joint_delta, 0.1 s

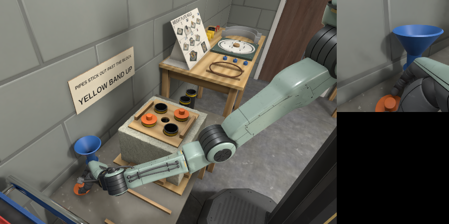R joints -41 38 39 -51 -54 129, 734 388 25, 48 37 -80, 61 -79 0, 22, tips 20 28 148, 20 85 150, 8 52 89, -13 48 80. Torso joints 528. Base. Camera 242 674 800, 33 -71 -62, -89 -46 6

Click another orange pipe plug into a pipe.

R500503494499502503499t500500500i500499500m500500500r500500500 B500500500
